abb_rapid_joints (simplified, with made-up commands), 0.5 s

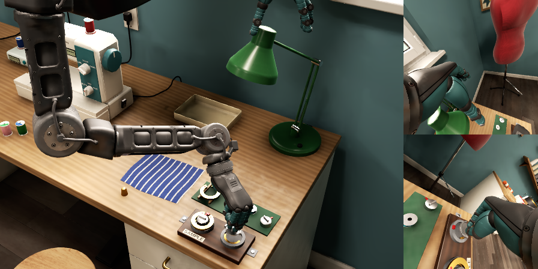R joints 3 17 -53 88 -31 -76 76, 399 -129 65, 0 -24 -97, 95 -31 8, 0, tips 15 39 124, 16 55 125, 6 44 63, -10 42 56. L joints 107 28 -99 135 68 -103 150, 393 49 514, 18 -21 -96, -76 -65 0, 96, tips 15 12 123, 21 -106 124, 4 -106 125, -13 -107 122. Torso joints 563. Base. Camera 716 -788 917, -42 67 -62, 85 53 0
T_ROB_R: MoveAbsJ [3.3,17.1,-53.1,87.9,-31.4,-76.1,76.1], v10, fine, tool0;
T_ROB_R: g_MoveTo 0.0;
T_ROB_R: Set_thumb [14.8,39.1,123.7];
T_ROB_R: Set_index [16.2,54.8,125.3];
T_ROB_R: Set_middle [6.5,44.1,63.2];
T_ROB_R: Set_ring [-10.0,42.4,56.2];
T_ROB_L: MoveAbsJ [106.6,28.3,-98.7,135.2,67.6,-102.6,150.1], v10, fine, tool0;
T_ROB_L: g_MoveTo 96.0;
T_ROB_L: Set_thumb [15.0,12.0,123.1];
T_ROB_L: Set_index [21.1,-105.6,124.2];
T_ROB_L: Set_middle [4.0,-106.2,125.3];
T_ROB_L: Set_ring [-12.6,-106.9,121.5];
Set_torso [562.9];
Set_base [0.0,0.0,0.0];

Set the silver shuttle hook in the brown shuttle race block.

T_ROB_R: MoveAbsJ [3.4,15.9,-52.9,86.6,-32.5,-77.2,77.4], v20, fine, tool0;
T_ROB_R: Set_thumb [15.8,47.8,120.7];
T_ROB_R: Set_index [17.0,46.6,121.8];
T_ROB_R: Set_middle [6.4,44.0,63.0];
T_ROB_R: Set_ring [-10.0,42.0,56.9];
Set_base [-0.1,0.0,0.0];
